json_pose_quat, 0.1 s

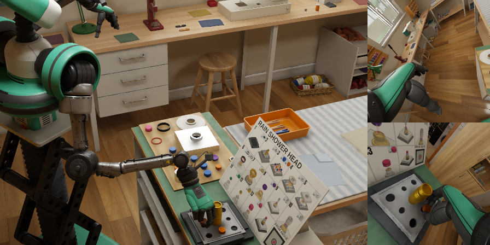R 86 -686 55, -1 1 -100, -28 -96 -1, 17, tips 15 31 124, 24 62 125, 6 64 125, -10 42 58, -22 41 53. L 453 88 404, 0 0 -100, -100 0 0, 96, tips 15 12 123, 21 -106 124, 4 -106 125, -13 -107 122, -28 -104 102. Base. Camera -844 -1313 1189, 66 50 -56, 61 -80 0
{"right": {"position": [0.086, -0.686, 0.055], "rotation": [0.005, -0.990, 0.139, 0.003], "gripper": 0.017, "thumb": [0.015, 0.031, 0.124], "index": [0.024, 0.062, 0.125], "middle": [0.006, 0.064, 0.125], "ring": [-0.010, 0.042, 0.058], "little": [-0.022, 0.041, 0.053]}, "left": {"position": [0.453, 0.088, 0.404], "rotation": [0.000, -0.707, 0.707, 0.001], "gripper": 0.096, "thumb": [0.015, 0.012, 0.123], "index": [0.021, -0.106, 0.124], "middle": [0.004, -0.106, 0.125], "ring": [-0.013, -0.107, 0.122], "little": [-0.028, -0.104, 0.102]}, "base": [0.000, 0.000, 0.000]}

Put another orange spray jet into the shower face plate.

{"right": {"position": [0.086, -0.687, 0.052], "rotation": [0.002, -0.990, 0.139, 0.006], "gripper": 0.003, "thumb": [0.016, 0.040, 0.122], "index": [0.023, 0.059, 0.124], "middle": [0.006, 0.059, 0.124], "ring": [-0.011, 0.042, 0.058]}}
